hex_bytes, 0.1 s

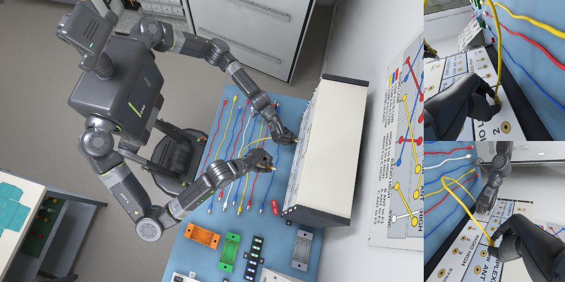R 99 926 227, 72 64 -25, 33 0 94, 3, tips 13 34 125, 16 58 126, 7 45 64, -10 43 57, -21 41 52. L 224 1066 377, 87 44 -22, 24 0 97, 0, tips 14 -36 124, 16 -58 125, 7 -45 63, -10 -43 56, -22 -42 51. Base. Camera 1150, -11 93 34, 99 12 0

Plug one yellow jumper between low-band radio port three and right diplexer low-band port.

800800800800800800FFF80080080080080080080080080080080080080080080080B7F77DD800800800FFF80681E8197F47E4817800800800800800800800800800800800800
